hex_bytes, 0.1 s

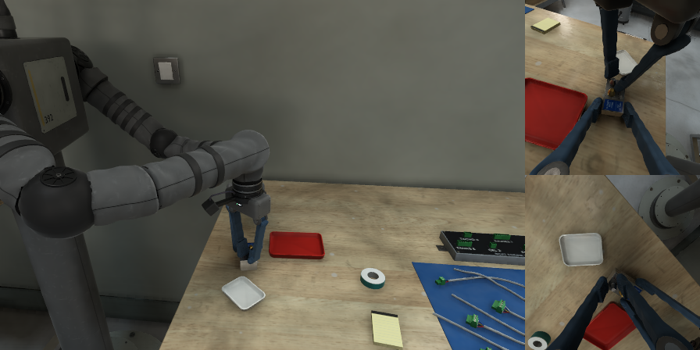R -32 482 627, 0 100 0, -74 0 68, 18. L -37 503 687, 5 71 -71, -100 0 -8, 39. Camera 528, 0 41 91, 100 0 0

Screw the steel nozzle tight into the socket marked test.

8027F18028027FF54DDB8800800800800800800C95
